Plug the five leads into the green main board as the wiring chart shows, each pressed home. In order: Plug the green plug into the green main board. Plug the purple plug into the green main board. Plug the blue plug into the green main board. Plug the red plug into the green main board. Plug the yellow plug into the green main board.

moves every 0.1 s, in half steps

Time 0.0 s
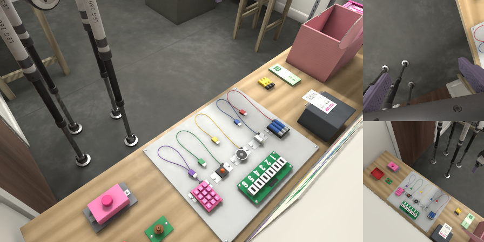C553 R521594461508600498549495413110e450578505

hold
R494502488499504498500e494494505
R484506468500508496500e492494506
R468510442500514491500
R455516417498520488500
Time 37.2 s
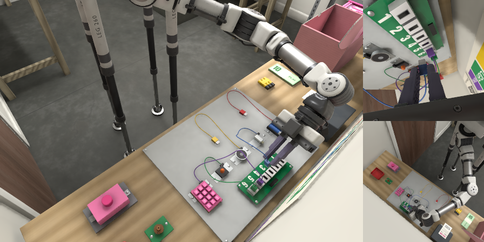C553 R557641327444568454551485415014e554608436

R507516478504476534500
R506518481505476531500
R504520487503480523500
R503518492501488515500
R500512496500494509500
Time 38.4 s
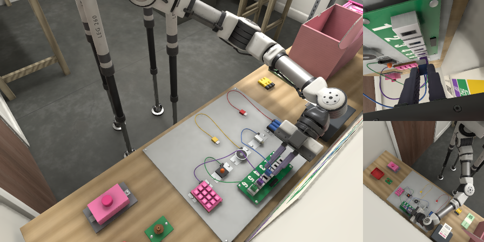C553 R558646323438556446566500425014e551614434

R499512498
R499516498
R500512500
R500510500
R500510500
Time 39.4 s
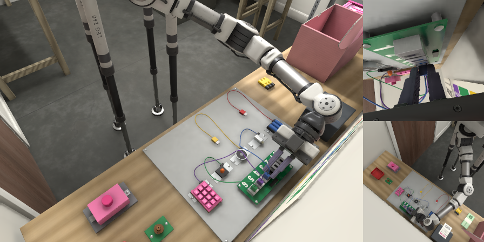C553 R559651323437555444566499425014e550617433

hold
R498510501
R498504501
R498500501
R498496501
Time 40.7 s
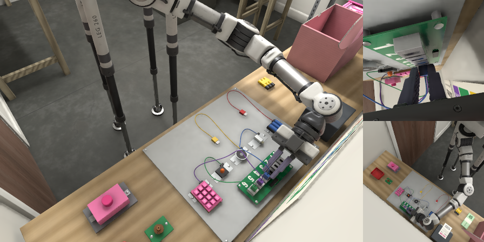C553 R558651323439557445566500425022e550616434

R500502500
R503500501500502500500
R512486510500504496500
R521468519499508489500
R524452524499514480500
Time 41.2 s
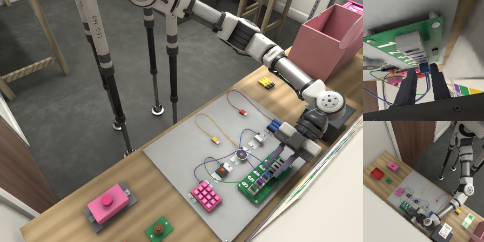C553 R560649324438558446565498424023e551614434

R520448526499520471500
R516446528499522467500e516458510
R511444530497524468500e514458515
R504444534497524468500e515456521
R500444540497524468500e516454530
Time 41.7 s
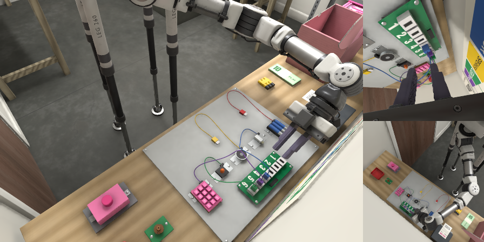C553 R564635332447573456546481413023e555603438

R496448545499524467500e512460537
R493450548500524469500
R488456556498524470500
R486460561497522468500
R482468566497524468500
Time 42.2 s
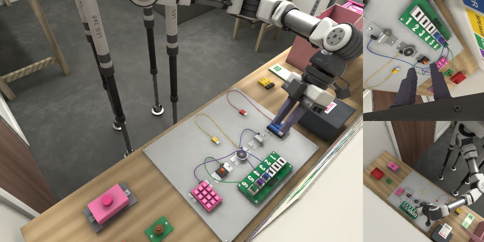C553 R562623345462585464520470407023e557594449

R480474566499524467500
R478482567500524469500
R478486570498524470500
R477494573498524470500
R475502574497524468500
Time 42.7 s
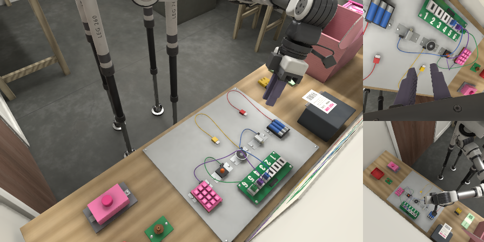C553 R556618363480593469492467406023e556589466

R475512569499522467500
R476518566499522467500
R478524563498524470500e473514570
R479530560498524470500e470520565
R481538555498524470500
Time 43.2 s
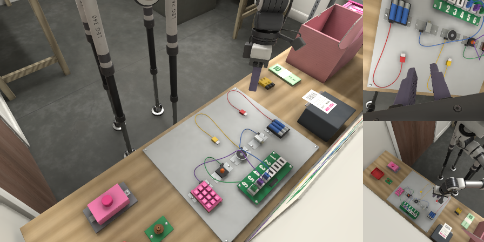C553 R550623379500595469464471411023e550591484

R484544548499522467500
R487548540499522467500
R488552533499524467500
R493556526498524470500
R497558520498524470500
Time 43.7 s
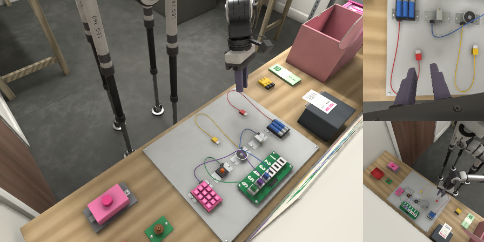C553 R547634388519592466442482420023e541597498

R499560512497522468500
R502560504497522468500
R504558495499520471500
R507552492500516478500
R506534495
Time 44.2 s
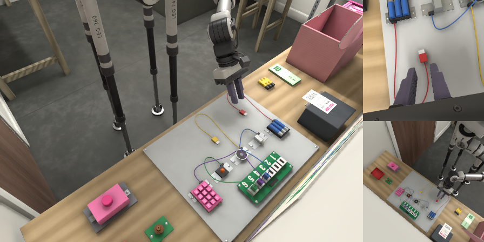C553 R547649390535584459426498433023e535604503

hold
hold
R500500500500500500500
hold
R504504494500494500500
R510510484500484500500
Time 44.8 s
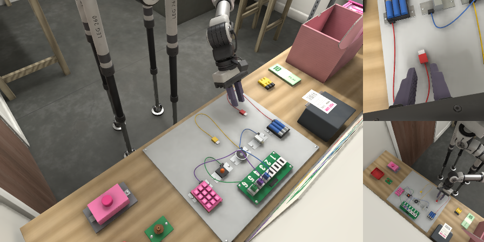C553 R548652389537583459425500434023e535605503

R513516477500482500500
R513520477500488500500
R512518485
R507514492
R504512498
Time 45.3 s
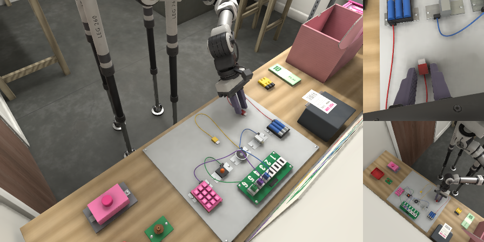C553 R551656385540583462431500427023e538610496

R502510499
R502506499
hold
R500502500500500500477
hold
hold
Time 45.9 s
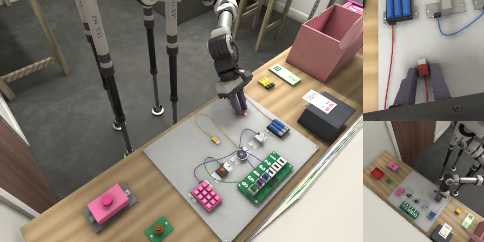C553 R552657385541583462431500427023e538610496

hold
hold
hold
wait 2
R498476501499496507500
R496448502501490515500
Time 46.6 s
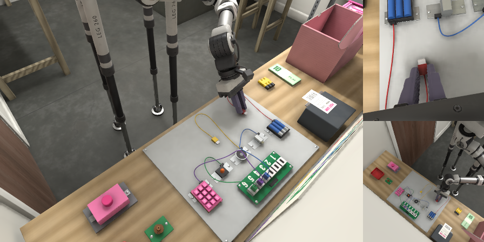C553 R551654385539584462433498426014e538610497

R496428500501484524500
R495430496502480530500
R499434489500478534500
R503438485500476536500
R507444478500476536500
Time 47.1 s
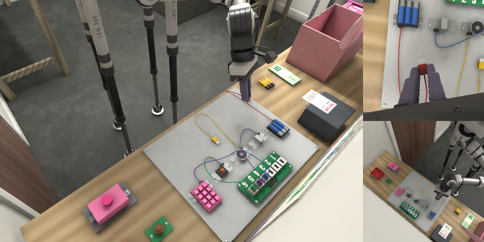C553 R551638383521593468450482415014e544604490

R509448470502476535500
R511454465502476535500
R515458459500476536500
R517464455500476534500
R519470450500478534500
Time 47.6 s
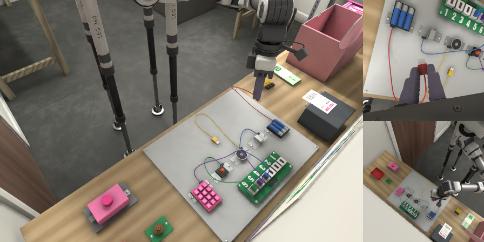C553 R555627373498596471476472407014e551600476

R521478444501478533500
R523484441502476535500
R523490441500476536500
R523496439500476534500
R524502438500476534500
